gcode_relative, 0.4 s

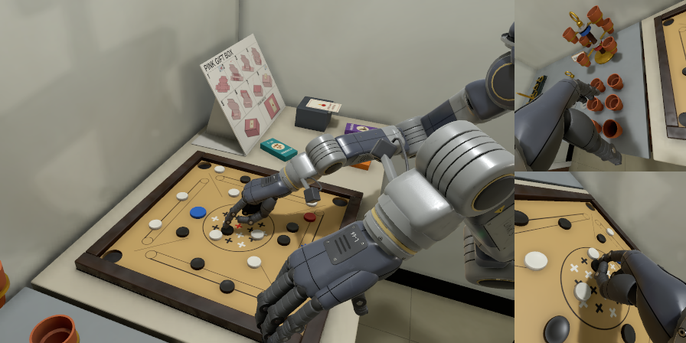R 553 -291 26, 15 -2 -99, 97 -17 15, 0, tips 33 78 95, 29 108 122, 5 41 64, -10 37 59, -22 37 54. L 541 100 226, 0 0 -100, -100 0 0, 96, tips 15 12 123, 21 -106 124, 4 -106 125, -13 -107 122, -28 -104 102. Base. Camera 670 379 614, -15 -83 -54, -99 15 5

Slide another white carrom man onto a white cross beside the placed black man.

T1 G91 G1 X-51.7 Y17.0 Z6.8
T1 M100 (index) 0.5 1.4 -1.2
T2 G91 G1 X-0.3 Y0.0 Z0.2
